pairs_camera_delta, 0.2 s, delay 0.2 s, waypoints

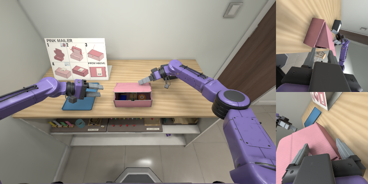R 32 -70 728, -87 34 36, 30 -23 93, 93. L -212 -6 610, 80 7 59, 45 -72 -53, 44. Base. Head 0 50. Camera 619, 0 -64 -77

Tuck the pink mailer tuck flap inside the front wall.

R: position x=+0 y=+0 z=+0 rotation rx=+0.1 ry=+0.0 rz=-0.1 grip=-1 | L: position x=+21 y=+2 z=-14 rotation rx=-10.3 ry=+16.5 rz=-5.9 | base forward=+0 left=+0 turn_left=+0.0 | head pan=+0.6 tilt=-0.1
